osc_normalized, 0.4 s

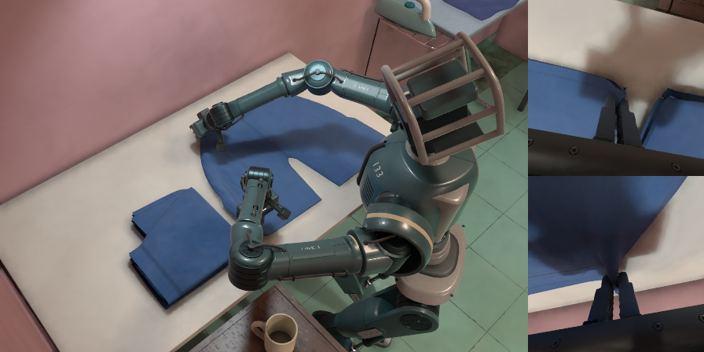R 713 -165 867, 55 -29 -79, 47 88 0, 9. L 393 128 880, 0 1 -100, 47 88 1, 5. Base. Camera 104 920 2107, 21 -61 -77, -93 -36 3

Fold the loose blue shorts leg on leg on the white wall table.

[-0.014, -0.022, 0.082, 0.000, 0.000, 0.000, 0.92, -0.023, -0.063, 0.213, 0.000, 0.000, 0.000, 1.00, 0.000, 0.000, 0.000]
